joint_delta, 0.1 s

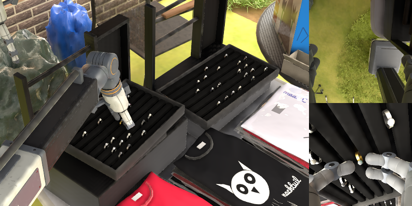R joints -26 88 238 -6 -73 -49, 709 126 194, 27 2 -96, 23 97 9, 14, tips 0 -17 130, 12 15 131, -12 15 130. L joints 27 110 142 0 -110 63, 521 412 397, 0 0 -100, 0 -100 0, 126, tips 0 75 145, 12 -74 147, -12 -74 147. Torso joints 662. Camera 23 -681 1158, 54 54 -65, 71 -70 1

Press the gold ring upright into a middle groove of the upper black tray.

R499504500500496500501t500500500i500500500m500500500
